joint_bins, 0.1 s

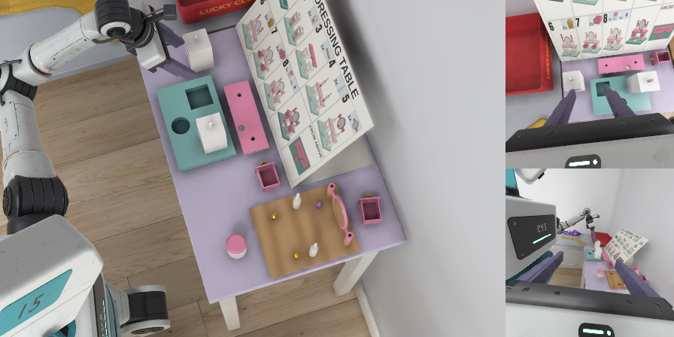R joints 23 30 11 131 -63 88 -25, 308 -92 1054, -4 99 -17, 100 4 -1, 128. L joints -32 64 67 115 -104 102 8, 341 563 914, 42 6 -91, 16 -99 1, 70. Torso joints 253. Base. Camera 379 -181 2350, 5 31 -95, 99 -16 0

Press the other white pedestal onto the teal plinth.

128 128 128 128 128 128 128 255 129 128 127 119 126 124 120 139 128 128 128 128
